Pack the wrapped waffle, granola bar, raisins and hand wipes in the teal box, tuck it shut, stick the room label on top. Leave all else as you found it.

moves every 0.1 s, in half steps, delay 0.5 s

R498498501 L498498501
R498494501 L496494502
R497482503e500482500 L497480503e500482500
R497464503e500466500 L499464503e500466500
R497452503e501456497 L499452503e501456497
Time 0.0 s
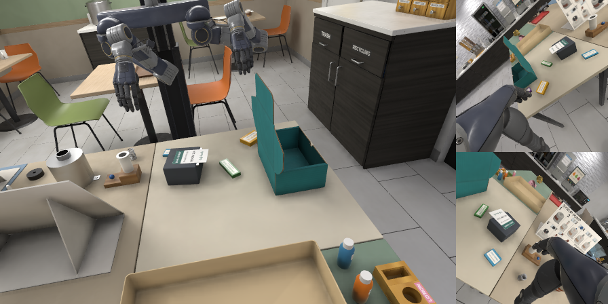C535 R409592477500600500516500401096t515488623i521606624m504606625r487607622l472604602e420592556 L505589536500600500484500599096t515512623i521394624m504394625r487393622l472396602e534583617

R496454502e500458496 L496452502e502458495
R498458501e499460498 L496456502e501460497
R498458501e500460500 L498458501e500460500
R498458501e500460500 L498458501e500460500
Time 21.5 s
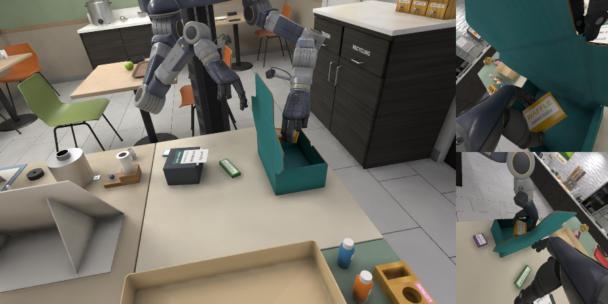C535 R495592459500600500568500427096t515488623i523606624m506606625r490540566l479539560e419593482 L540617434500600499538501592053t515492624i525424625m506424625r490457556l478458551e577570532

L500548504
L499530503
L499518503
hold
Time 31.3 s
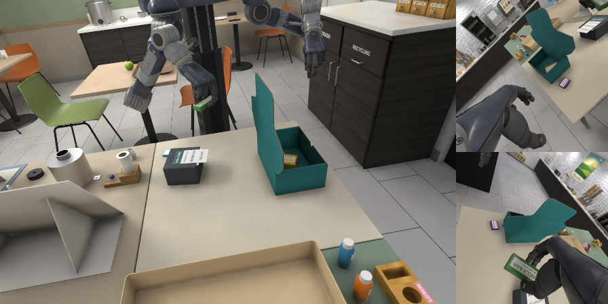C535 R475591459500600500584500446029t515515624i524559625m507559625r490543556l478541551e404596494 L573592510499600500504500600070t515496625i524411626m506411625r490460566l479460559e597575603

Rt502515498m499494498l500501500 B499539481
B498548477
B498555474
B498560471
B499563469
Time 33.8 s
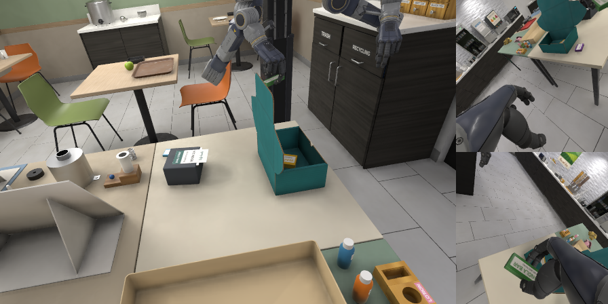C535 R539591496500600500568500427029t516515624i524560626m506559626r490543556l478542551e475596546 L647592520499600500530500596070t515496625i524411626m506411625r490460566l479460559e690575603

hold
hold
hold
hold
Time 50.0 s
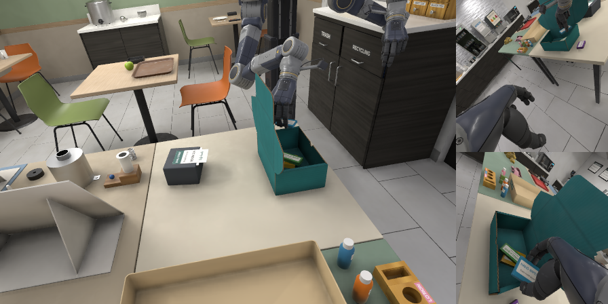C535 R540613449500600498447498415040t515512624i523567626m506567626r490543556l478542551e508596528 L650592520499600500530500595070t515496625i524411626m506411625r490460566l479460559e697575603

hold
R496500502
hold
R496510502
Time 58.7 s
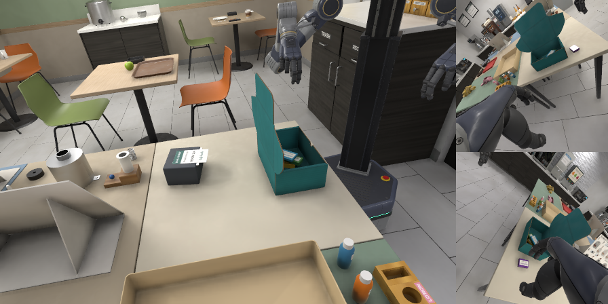C535 R556592497500600500493500400057t515511624i524582626m506583625r490541566l478539559e551598573 L647592436500600501590500544070t515496625i524411626m506411625r490460566l479460559e740575464

B530560427
B528558429
B527556432
B526554436
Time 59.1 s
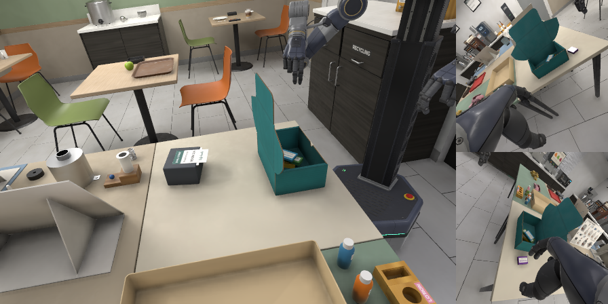C535 R560592496500600500469500405057t515511624i524582626m506583625r490541566l478539559e574598571 L634592414500600501598500521070t515496625i524411626m506411625r490460566l479460559e731575419

B524551439
B522547443
B520543448
B518539453
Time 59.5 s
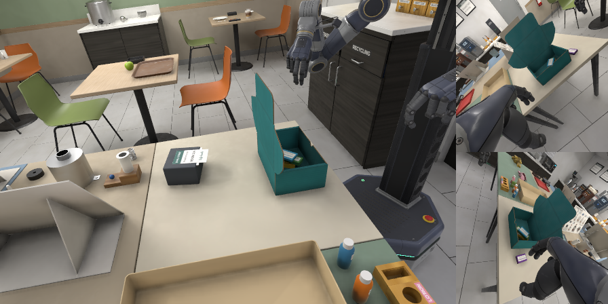C535 R562592493500600500449500414057t515511624i524582626m506583625r490541566l478539559e593598563 L617592397500600501600500499070t515496625i524411626m506411625r490460566l479460559e712575380

B516535457
B514531462
B512527468
B510523474
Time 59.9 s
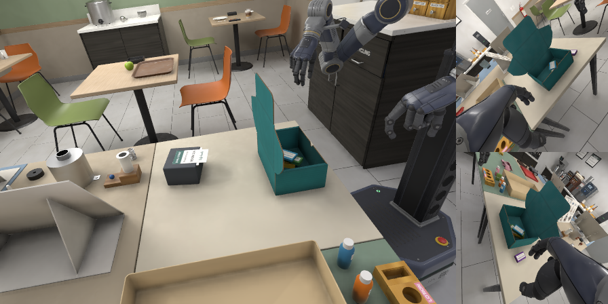C535 R565592491500600500434500425057t515511624i524582626m506583625r490541566l478539559e608598554 L600592386500600501598500481070t515496625i524411626m506411625r490460566l479460559e690575352

B508518480
B505513485
B503507491
hold
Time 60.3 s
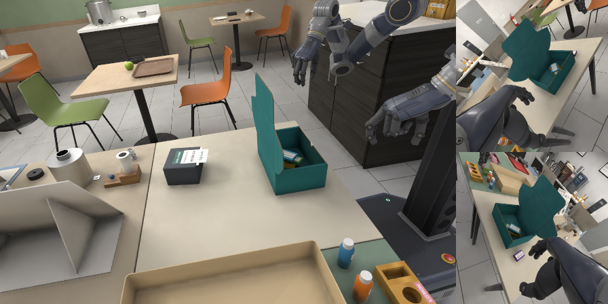C535 R566592489500600500425500434057t515511624i524582626m506583625r490541566l478539559e617598546 L588592381500600501595500469070t515496625i524411626m506411625r490460566l479460559e672575334

hold
hold
hold
hold
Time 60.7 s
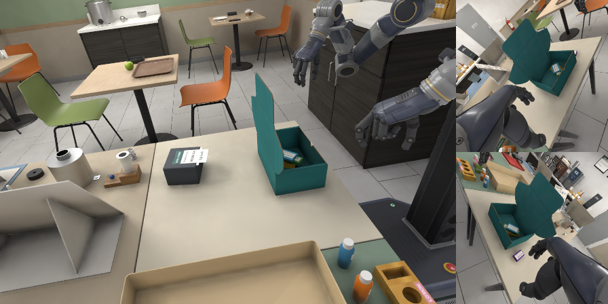C535 R566592488500600500421500438057t515511624i524582626m506583625r490541566l478539559e621598541 L582592379500600501593500463070t515496625i524411626m506411625r490460566l479460559e662575326

R492508486498506501500t500495500i500506500m500505500
R483518475494512500500t500493500i500508500m500507500
R473526468491516499500
R466532465489520500500
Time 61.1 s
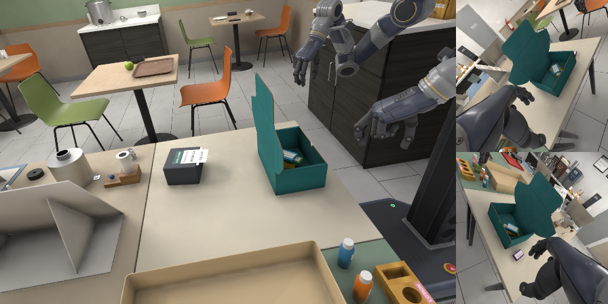C535 R566592489500600500421500438057t515511624i524582626m506583625r490541566l478539559e622598541 L582592380500600500593500463070t515496625i524411626m506411625r490460566l479460559e661575326

R456536468487522499500
R447540472487524499500
R442546475488522498500
R442552476490518498500
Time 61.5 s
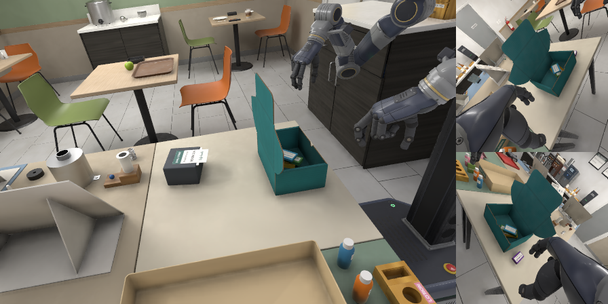C535 R563595485500600497418499443068t515506624i524589626m506588625r490541566l478539559e621600539 L582592379500600501593500463070t515496625i524411626m506411625r490460566l479460559e661575326

R447556481490512498500
R450558484492508497500e495504489
R460556482494504496500
R469552478497502497500
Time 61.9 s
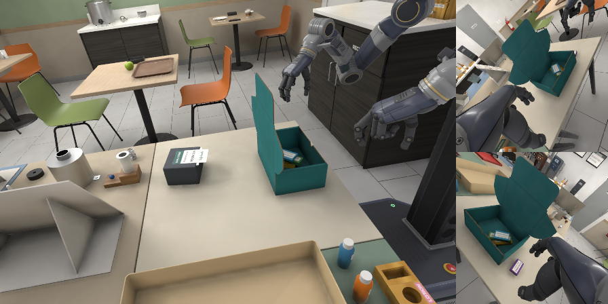C535 R554602478501599489410496456071t515504624i524590626m506590625r490541566l478539559e621604533 L582592379500600501593500463070t515496625i524411626m506411625r490460566l479460559e661575326

R479544476497502497500
R485534480
R494520490
R500506496500500500500
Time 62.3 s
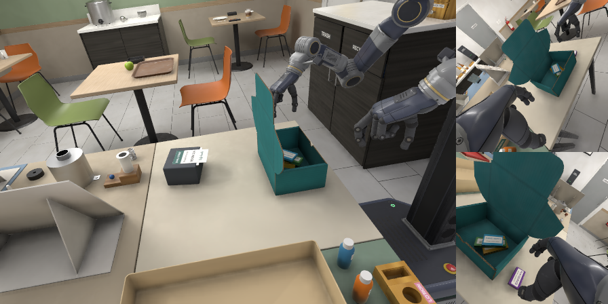C535 R541616473503598482406497466071t515504624i524590626m506590625r490541566l478539559e620606528 L582592379500600501593500463070t515496625i524411626m506411625r490460566l479460559e661575326

hold
hold
R503508507
R507520512
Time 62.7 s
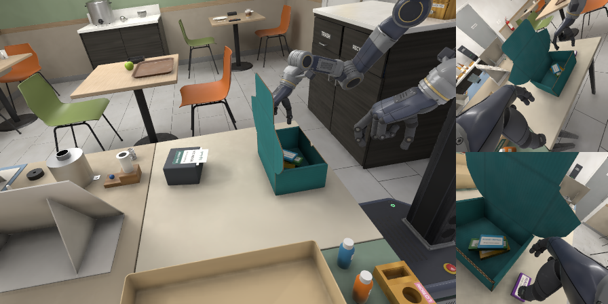C535 R536625468505598480406498467071t515504624i524590626m506590625r490541566l478539559e619606525 L582592379500600501593500463070t515496625i524411626m506411625r490460566l479460559e661575326

R510534520498502501500
R511540521498504501500
R513546521
R511546515500502500500
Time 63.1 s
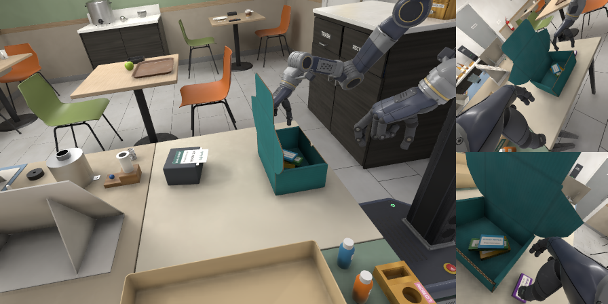C535 R536625468505598480406498467071t515504624i524590626m506590625r490541566l478539559e619606525 L582592379500600501593500463070t515496625i524411626m506411625r490460566l479460559e661575326

R506542510
R503534507e514504498
R502526504
R503516501
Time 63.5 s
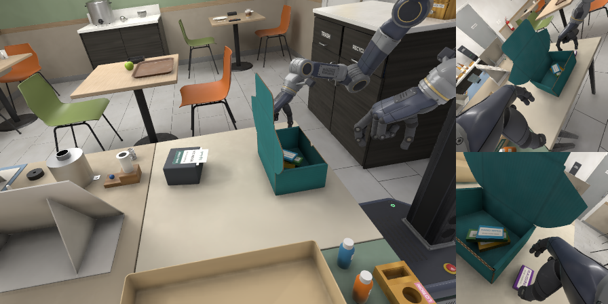C535 R538633471505598479405498468071t515504624i524590626m506590625r490541566l478539559e625610524 L582592379500600501593500463070t515496625i524411626m506411625r490460566l479460559e661575326

R503508501
hold
Rt500499500
Rm500501501
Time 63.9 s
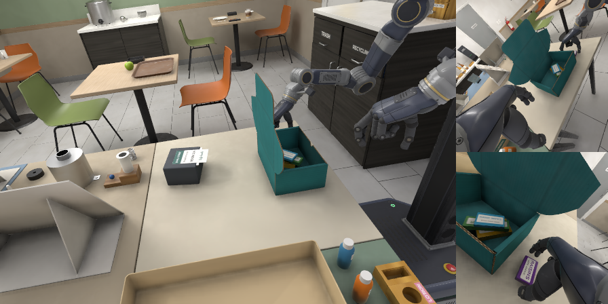C535 R539642473505598479405498469071t515504624i524590626m506590625r490541566l478539559e630612522 L582592379500600501593500463070t515496625i524411626m506411625r490460566l479460559e661575326

Rt500504500i500497500m500496501
Rt500505500m500495501
Ri500497500m500495500
Rt500505500i500496500
Rt500505500m500495500
Ri500496500m500495500
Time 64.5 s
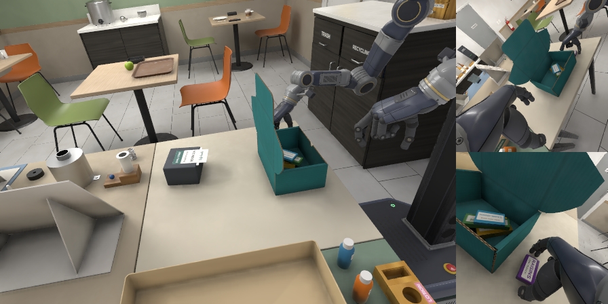C535 R539643473504598479405498469071t515504624i524590626m506590625r490541566l478539559e631612522 L582592379500600501593500463070t515496625i524411626m506411625r490460566l479460559e661575326

Rt500505500i500496500
Rt500505500i500496500m499495500
Ri500495499m499495500
Rt500504500i500495499
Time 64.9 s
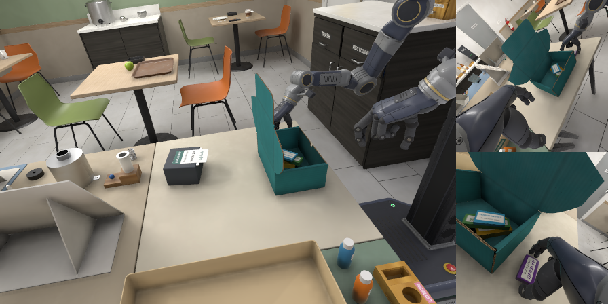C535 R539643473504598479405497469064t515508624i524586626m507587625r490541566l478539559e631612522 L582592379500600501593500463070t515496625i524411626m506411625r490460566l479460559e661575326

Rt500499500i500500499m500495500
Ri500501500
Rm500496500
Rm500496501
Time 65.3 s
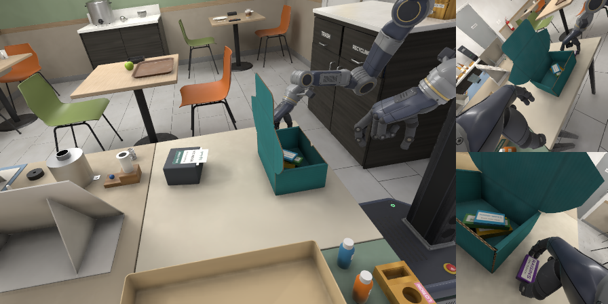C535 R539643473504598479405498469057t515511624i524582626m507584625r490541566l478539559e631612522 L582592379500600501593500463070t515496625i524411626m506411625r490460566l479460559e661575326

Rt500501500m500500501
Rt500506500i500498500m500499500
Rt500511499i499495500m500497499r500500497l501500498
Rt500513499i499494500m499495499
R503502501t500511499m499494499r500500497l501501497
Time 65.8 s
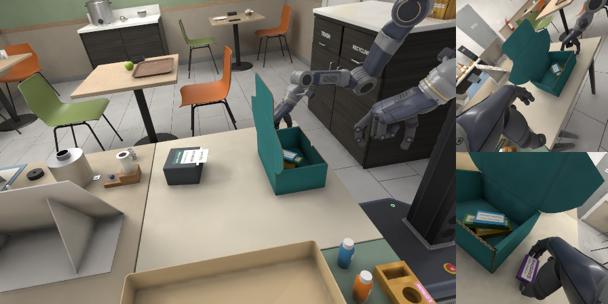C535 R539643473504598479405497469054t515511624i524581625m507580625r490541566l478539559e631612522 L582592379500600501593500463070t515496625i524411626m506411625r490460566l479460559e661575326

R501490502t500512499i500493499m499493499r500500497
R500472500t501511499m500493499l501500498
R501450497500502500500r500500497l500500498
R501432493497504499500
R499414487497504499500t501512499r500501497l500500498
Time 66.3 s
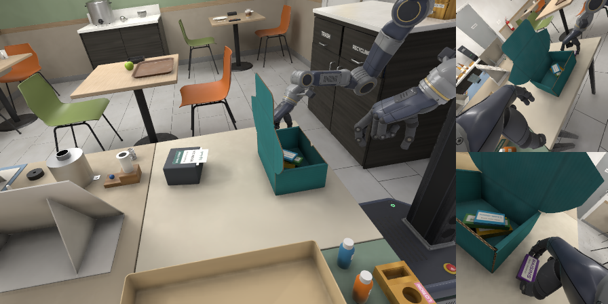C535 R539643473504598479405497469051t515513624i523580625m507580625r490541564l479539558e631612522 L582592379500600501593500463070t515496625i524411626m506411625r490460566l479460559e661575326

R497402482497506497500e441468520
R499400466497506497500r500501497l500501498e433460515
R501404450497506497500e429458501
R506418430497506497500e428462484
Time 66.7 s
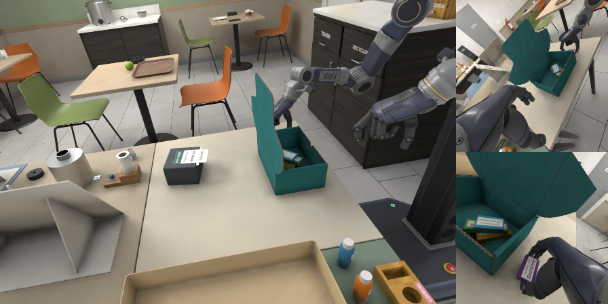C535 R539637473505598479405498469051t515513624i524579625m506579625r490540561l479540555e629611523 L582592379500600501593500463070t515496625i524411626m506411625r490460566l479460559e661575326

R510438416497506497500i499495500r499501499l500501499e434466471
R510466398497500499500e442472459
R509492388501496502500e452476448
R510514383503492503500e461482443
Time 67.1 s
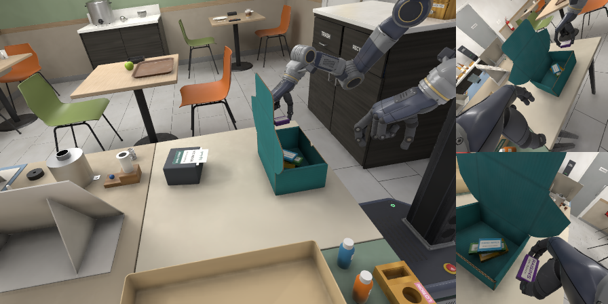C535 R538617468505597477404499474051t515513624i524579625m507579625r490541558l479540553e618605526 L582592379500600501593500463070t515496625i524411626m506411625r490460566l479460559e661575326

R509528388502488504500e469486441
R507534402502486504500
R504534420502484504500
R501532441502486504500
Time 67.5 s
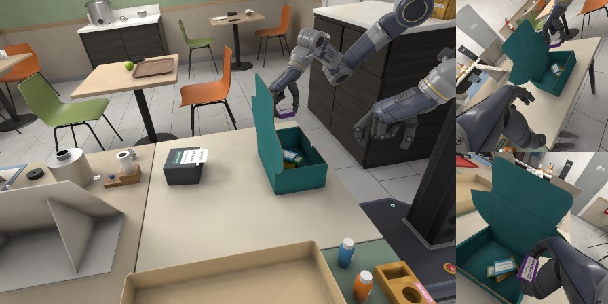C535 R539604450506597475403500477051t515513624i523579625m506579625r490542556l478542551e603598520 L582592379500600501593500463070t515496625i524411626m506411625r490460566l479460559e661575326

R500526459502490504500
R500514478501494502500
hold
hold
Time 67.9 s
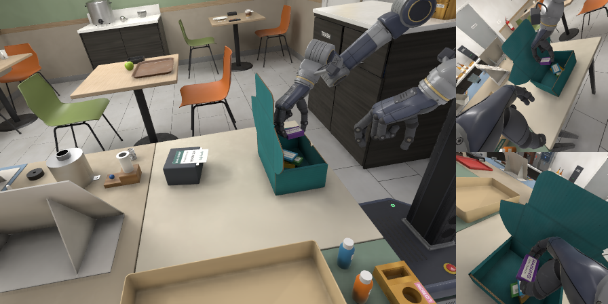C535 R541609425506597478405499469051t515513624i523579625m506579625r490542556l478542551e596594508 L582592379500600501593500463070t515496625i524411626m506411625r490460566l479460559e661575326

hold
hold
hold
R502500504
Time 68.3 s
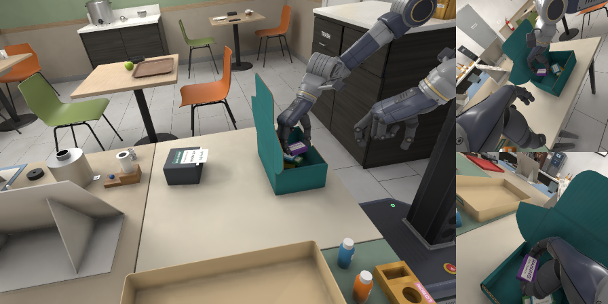C535 R541615415507598480408498461051t515513624i523579625m506579625r490542556l478542551e595593502 L582592379500600501593500463070t515496625i524411626m506411625r490460566l479460559e661575326

hold
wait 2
R501512502
R500528500
R500550500501500502500
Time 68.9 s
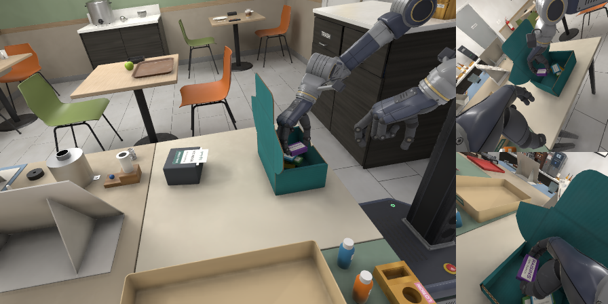C535 R540615415507598480408498461051t515513624i523579625m506579625r490542556l478542551e595593502 L582592379500600501593500463070t515496625i524411626m506411625r490460566l479460559e661575326

R501566502
R503574501e521520504
R501574502500500500500e519516503
R501564502e515514500
R503548501
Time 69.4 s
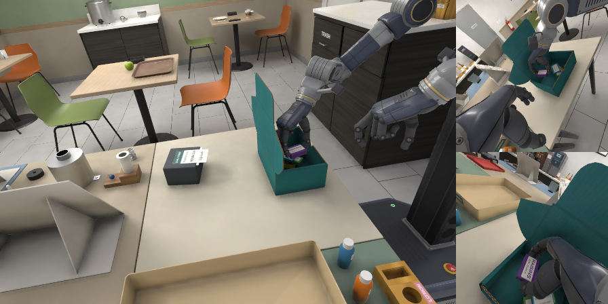C535 R540618415507598480408498461051t515513624i523579625m506579625r490542556l478542551e596595502 L582592379500600501593500463070t515496625i524411626m506411625r490460566l479460559e661575326

R501530502
R502518504
R503508503
hold
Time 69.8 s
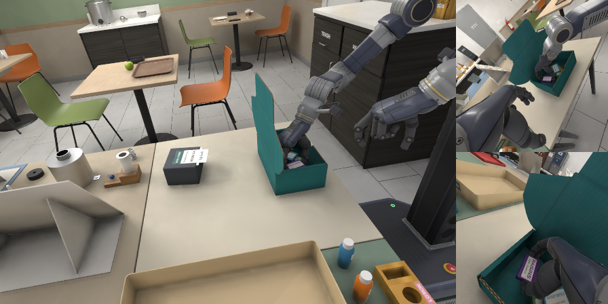C535 R540634415506598480408498461051t515513624i523579625m506579625r490542556l478542551e600599503 L582592379500600501593500463070t515496625i524411626m506411625r490460566l479460559e661575326

hold
Rt500506500i500497500m500497500 L482492503503496501500t500492500i500508500m500508500
Rt500499500i500499500m500499500 L458486503507492501500t500489500i500511500m500512500
Rt500498500i500502500m500501500 L440482501511488500500t500489500i500511500m500512500
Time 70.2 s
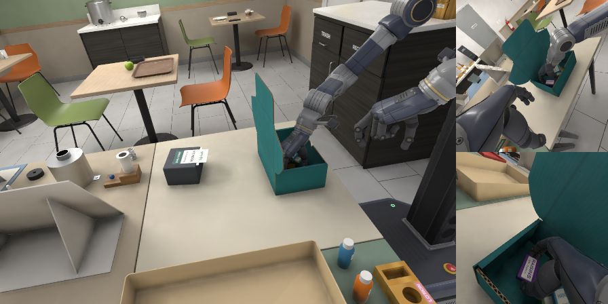C535 R540642415506598480408498461051t515513624i523579625m506579625r490542556l478542551e603601502 L582592379500600501593500463070t515496625i524411626m506411625r490460566l479460559e661575326

Rt500498500i500503500m500503500 L428480500513484501500t500490500i500510500
Rt500497500i500505500m500505500 L418478495519478503500t500492500i500505500m500505500e448488506
Rt500494500i500507500m500509500r500499502l500499501 L410480492525472503500t500497500i500505500m500504500
Rt500495500m500509500r501497503l500500503 L409484490531466502500t500501500i500501500m500501500
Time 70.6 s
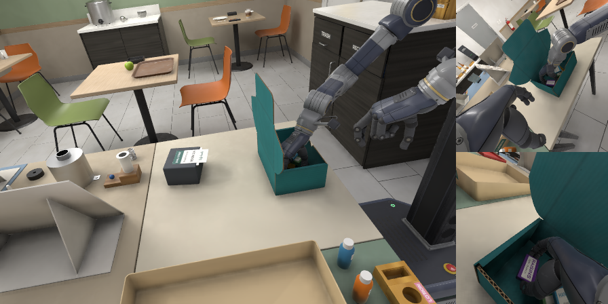C535 R540642415506598480408498461051t515513624i523579625m506579625r490542556l478542551e603601503 L581591379500600502593501464067t515494625i524412626m506412625r490460566l479460559e660575326

R501496502t500497500m500507500r500499506l500499504 L416488490536462504500t500496499i500504499m500503499r500500499
R501482502m500504500r500499504 L426496490539460505500t500498500i500501500m500501500r500499500
R501462502m500501501r500500503l501497504 L437504489539458505500r500499500e487530521
R502444504m500498500r500500502l501498503 L448508494541458505500i500499500r500500501e493532520
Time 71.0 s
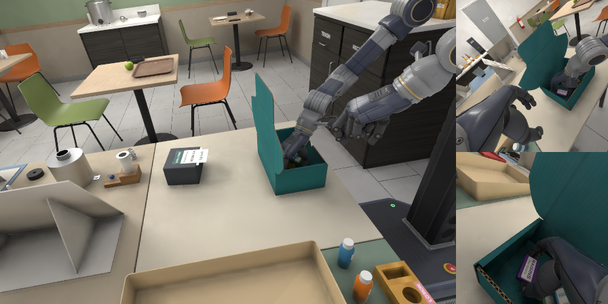C535 R540642415506598480408498461057t515510625i524582626m507581625r490542556l478542551e603601502 L565587379499599512597504476041t515481625i524426626m506425625r490460566l479460559e649572327

R503432507r500500502l501499503 L456510499538460503500
R502422521497502499500t500501500r500500502 L464510502534466503500
R501416539495502498500r500500502 L471508503528472504500
R502414558493502499500r500500502l500500501e495488539 L477508503520478502500r500500499
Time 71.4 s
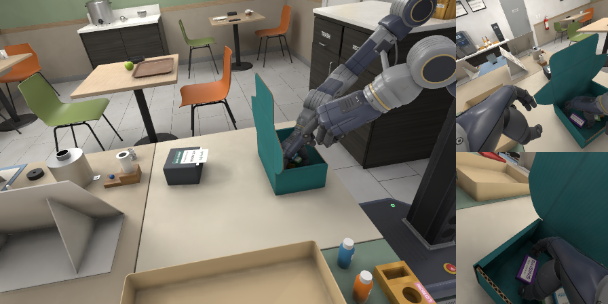C535 R540641415506598480408498461068t515505625i523587626m507590625r490540561l478541555e602601503 L545585377491593537600508505035t515478624i524429625m506428625r490460566l479460559e640576331

R503416575491504499500e503492549 L484504504516484502500
R503424594488506496500e517502556 L493500503510490502500
R503432611485508495500e529510559 L499500503503496501500
R502438623483508496500e536512561
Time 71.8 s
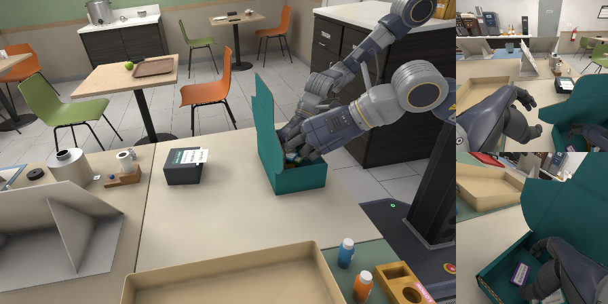C535 R540629416506598480408498461068t515505625i524587625m507589625r490540564l479539558e600598504 L535586377477580555595505532036t515479625i524428625m506428625r490460567l479460559e639583336

R501440627483508496500e537508556
R502440629483508496500e534504551
R500444624483510496500e527498545
R488452605481510497500e517494536
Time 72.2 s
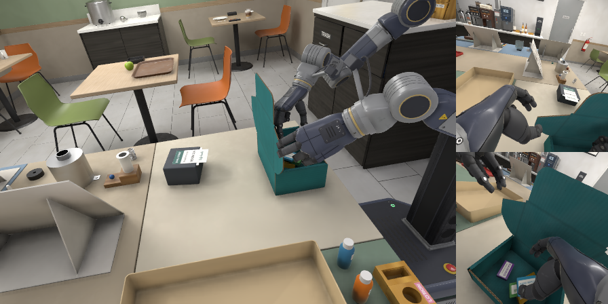C535 R540609432506596472406496465067t515506625i523587625m507588625r490540566l478539560e601597514 L530588377467571563588500547036t515479625i524428625m506428625r490460566l479460559e639587339

R476460584481512495500
R464472559481518495500
R453482539481522495500
R444494517478526494500
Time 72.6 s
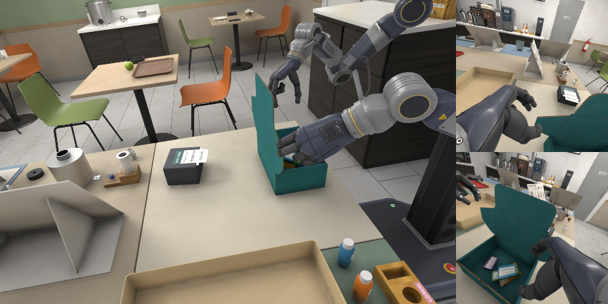C535 R540595459506591460404494472067t515506625i523587625m507588625r490540566l478539560e609600526 L530588378467571562588500547036t515479625i524428625m506428625r490460566l479460559e639587339

R440504501479530496500
R444510491482532494500
R452512488485530495500
R464510491488526496500
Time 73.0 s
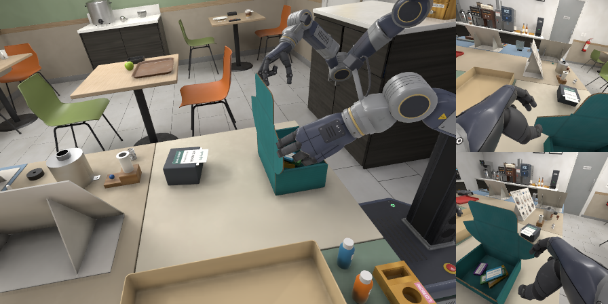C535 R535586477503584447402493483067t515506625i523587625m507588625r490540566l478539560e612599532 L530588378467571562588500547036t515479625i524428625m506428625r490460566l479460559e639587339

R478506498490520498500
R490502502496512500500
R498500501
hold
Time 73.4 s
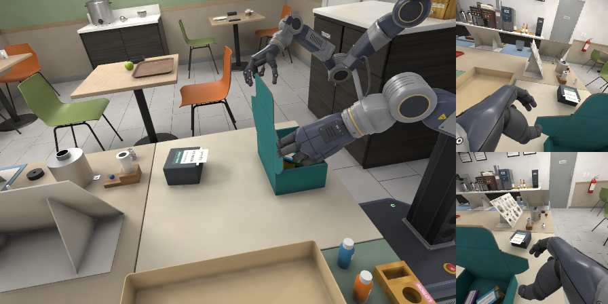C535 R522586478494575435400497505067t515506625i523587625m507588625r490540566l478539560e610599529 L530588378467571562588500547036t515479625i524428625m506428625r490460566l479460559e639587339

hold
hold
hold
hold
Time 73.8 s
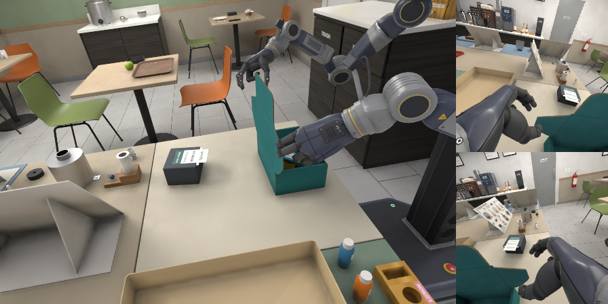C535 R516587477486571431402500520067t515506625i523587625m507588625r490540566l478539560e609600526 L530588378467571562588500547036t515479625i524428625m506428625r490460566l479460559e639587339

R504498498
L502498504
hold
L503498501
hold
R502500499t500508500i500492500m500492500
R501502497t500511500i500488500m500488500 L501502502
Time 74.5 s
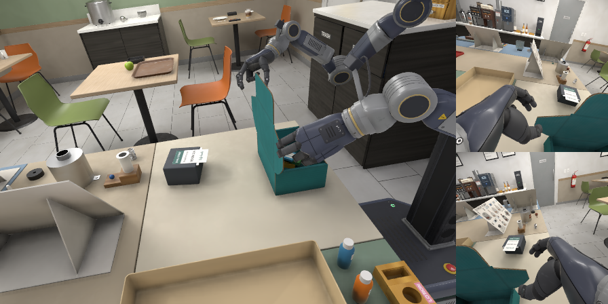C535 R516587477485571431402500520067t515506625i523587625m507588625r490540566l478539560e609600526 L530588378467571562588500547036t515479625i524428625m506428625r490460566l479460559e639587339

R500504496t500511500i500489500m500488500 L500504504
R500506496t500509500i500495500m500494500 L499506507
R501510493498502501500t500502500i500495500m500495500 L498508510
R500512489t500503500 L496510512
R498514486i500498500m500499500 L495512513
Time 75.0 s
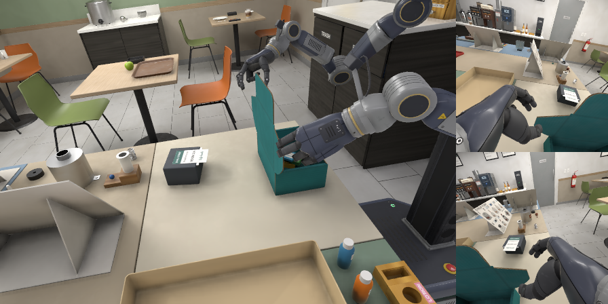C535 R516588476486571431402500520059t515510625i523583626m507584625r490540566l478539560e609600526 L530588378467571562588500547036t515479625i524428625m506428625r490460566l479460559e639587339

R497518482t500507499i500497500m500497500r500500499l501500499 L492518516
R497522477t500502500i500499500m500499500r500500501l501500500e502502495 L491522521
R498524475i501500500 L490524524
R498522479t500498500i500501500r500500501 L491522521
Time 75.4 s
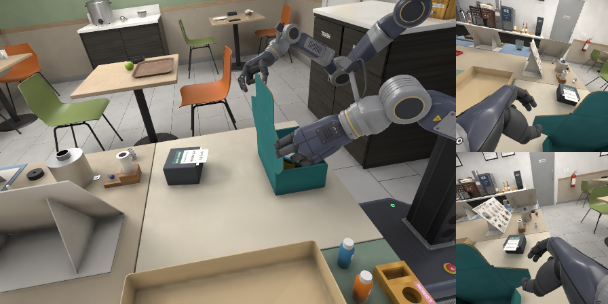C535 R515590475485570431402500521040t515519625i523574626m507574625r490540566l478539560e610601525 L529590380467571562588500547036t515479625i524428625m506428625r490460566l479460559e638588340

R499516483 L494518518
R500510489 L496510510
hold
hold
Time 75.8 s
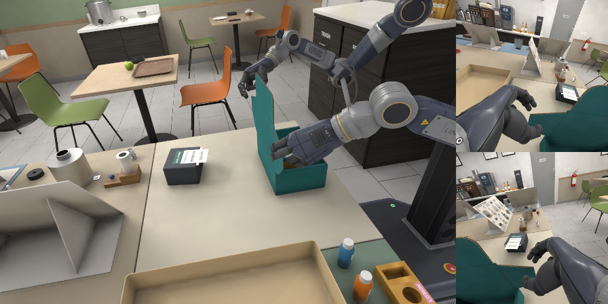C535 R514594470485570431402500521034t515523624i523571626m506572625r490540566l479539559e610602523 L527594384467571562588500547036t515479625i524428625m506428625r490460566l479460559e637589342

hold
Rt500505500i500494500m500495500 L503498501t500494500i500504500m500505500
hold
Ri500494500 Lt500494500i500504500m500505500
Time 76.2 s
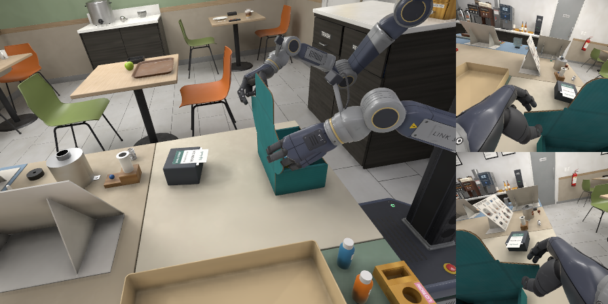C535 R514598467485570431402500521036t515521624i524572626m506572625r490540566l479539560e611603521 L525598387467571562588500547036t515479625i524428625m506428625r490460566l479460559e636591344

Rt500504500i500494500m500495500 Lt500495500i500504500m500505500
Rt500504500i500494500 Lt500495500i500504500m500505500
Rt500504500i500494500m500495500 Lt500495500i500504500m500505500
Rt500504500i500494500m500495500 Lt500495500i500504500m500506500
Rt500504500i500494500m500495500 Lt500495500i500504500m500505500
